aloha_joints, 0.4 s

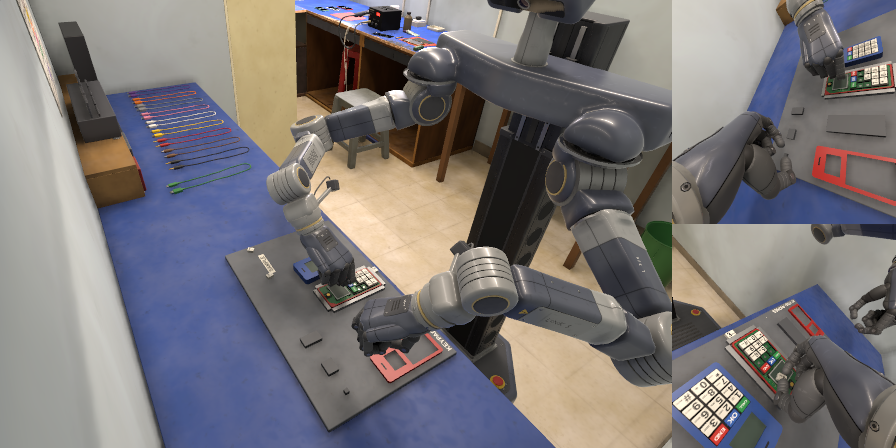R joints 26 70 -79 78 100 -78 -60, 458 -14 37, -2 -1 -100, -29 96 0, 1, tips 17 35 106, 19 56 108, 6 45 63, -10 43 56, -22 42 51. L joints 58 68 -69 96 81 -77 -19, 505 203 104, 0 0 -100, -65 76 0, 7, tips 18 -31 106, 18 -63 107, 7 -43 74, -10 -40 66, -22 -39 60. Torso joints 471. Base. Camera 805 496 673, -44 -66 -61, -85 53 4
[1.010, 1.193, -1.200, 1.679, 1.414, -1.341, -0.328, 0.07, 0.018, -0.031, 0.106, 0.018, -0.063, 0.107, 0.007, -0.043, 0.074, -0.010, -0.040, 0.066, -0.022, -0.039, 0.060, 0.457, 1.226, -1.375, 1.357, 1.750, -1.360, -1.041, 0.01, 0.017, 0.035, 0.106, 0.019, 0.056, 0.108, 0.006, 0.045, 0.063, -0.010, 0.043, 0.056, -0.022, 0.042, 0.051, 0.471, 0.000, 0.000, 0.000]

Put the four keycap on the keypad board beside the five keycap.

[1.011, 1.190, -1.202, 1.680, 1.412, -1.339, -0.329, 0.07, 0.018, -0.031, 0.107, 0.018, -0.063, 0.107, 0.007, -0.043, 0.074, -0.010, -0.040, 0.066, -0.021, -0.039, 0.059, 0.203, 1.279, -1.366, 1.145, 1.854, -1.688, -1.587, 0.00, 0.018, 0.039, 0.104, 0.019, 0.052, 0.106, 0.006, 0.045, 0.063, -0.010, 0.043, 0.055, -0.021, 0.042, 0.051, 0.472, 0.000, 0.000, 0.000]
